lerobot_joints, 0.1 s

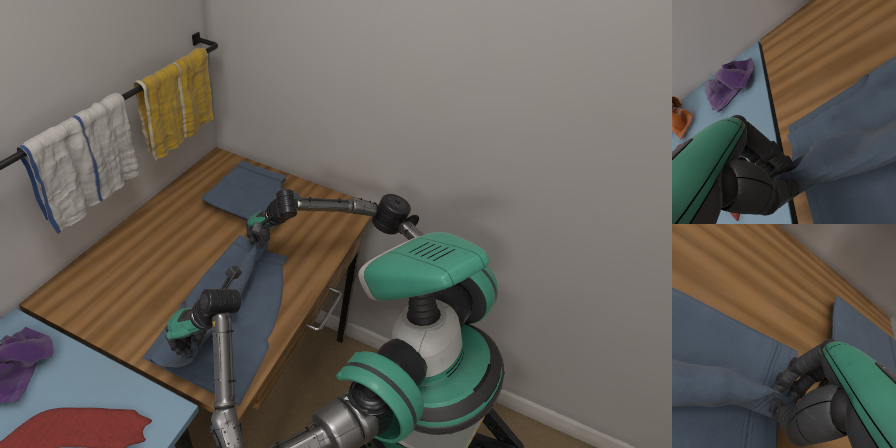R joints 114 21 -77 78 64 -87 54, 668 -30 903, -9 -2 -100, 100 2 -9, 0, tips 19 44 121, 24 60 126, 3 58 125, -13 52 122, -28 54 109. L joints 101 74 -48 115 73 -104 54, 518 348 970, -7 -3 -100, -92 -38 8, 0, tips 16 -41 125, 21 -54 127, 5 -49 126, -12 -47 122, -28 -49 109. Torso joints 99. Base. Camera -61 711 1952, 39 -62 -67, -80 -60 9
{"right_j1.pos": 114.1, "right_j2.pos": 20.5, "right_j3.pos": -77.3, "right_j4.pos": 77.8, "right_j5.pos": 64.3, "right_j6.pos": -87.0, "right_j7.pos": 53.6, "right_grip.pos": 0, "right_thumb_x.pos": 18.9, "right_thumb_y.pos": 44.0, "right_thumb_z.pos": 120.9, "right_index_x.pos": 23.6, "right_index_y.pos": 59.9, "right_index_z.pos": 126.0, "right_middle_x.pos": 2.9, "right_middle_y.pos": 57.9, "right_middle_z.pos": 125.1, "right_ring_x.pos": -12.6, "right_ring_y.pos": 51.5, "right_ring_z.pos": 121.8, "right_little_x.pos": -27.7, "right_little_y.pos": 53.5, "right_little_z.pos": 109.3, "left_j1.pos": 101.0, "left_j2.pos": 74.4, "left_j3.pos": -48.5, "left_j4.pos": 114.6, "left_j5.pos": 72.8, "left_j6.pos": -104.0, "left_j7.pos": 53.6, "left_grip.pos": 0, "left_thumb_x.pos": 15.8, "left_thumb_y.pos": -40.6, "left_thumb_z.pos": 124.8, "left_index_x.pos": 21.4, "left_index_y.pos": -54.4, "left_index_z.pos": 126.7, "left_middle_x.pos": 5.0, "left_middle_y.pos": -49.2, "left_middle_z.pos": 126.0, "left_ring_x.pos": -12.4, "left_ring_y.pos": -46.9, "left_ring_z.pos": 122.0, "left_little_x.pos": -27.7, "left_little_y.pos": -48.7, "left_little_z.pos": 109.4, "t1.pos": 98.7, "forward.pos": 0.0, "left.pos": 0.0, "turn_left.pos": 0.0}

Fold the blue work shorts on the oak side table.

{"right_j1.pos": 113.7, "right_j2.pos": 20.5, "right_j3.pos": -77.3, "right_j4.pos": 77.8, "right_j5.pos": 64.7, "right_j6.pos": -87.5, "right_j7.pos": 53.5, "right_grip.pos": 0, "right_thumb_x.pos": 19.7, "right_thumb_y.pos": 67.4, "right_thumb_z.pos": 108.6, "right_index_x.pos": 20.0, "right_index_y.pos": 38.8, "right_index_z.pos": 117.0, "right_middle_x.pos": 4.1, "right_middle_y.pos": 47.6, "right_middle_z.pos": 120.2, "right_ring_x.pos": -12.6, "right_ring_y.pos": 51.3, "right_ring_z.pos": 121.8, "right_little_x.pos": -27.6, "right_little_y.pos": 53.5, "right_little_z.pos": 109.3, "left_j1.pos": 98.0, "left_j2.pos": 78.1, "left_j3.pos": -48.5, "left_j4.pos": 118.9, "left_j5.pos": 74.6, "left_j6.pos": -101.6, "left_j7.pos": 55.8, "left_grip.pos": 0, "left_thumb_x.pos": 19.8, "left_thumb_y.pos": -77.2, "left_thumb_z.pos": 105.1, "left_index_x.pos": 19.1, "left_index_y.pos": -30.6, "left_index_z.pos": 115.5, "left_middle_x.pos": 5.0, "left_middle_y.pos": -37.6, "left_middle_z.pos": 119.5, "left_ring_x.pos": -12.3, "left_ring_y.pos": -47.7, "left_ring_z.pos": 121.9, "left_little_x.pos": -27.7, "left_little_y.pos": -48.7, "left_little_z.pos": 109.4, "t1.pos": 98.7, "forward.pos": 0.0, "left.pos": 0.0, "turn_left.pos": 0.0}
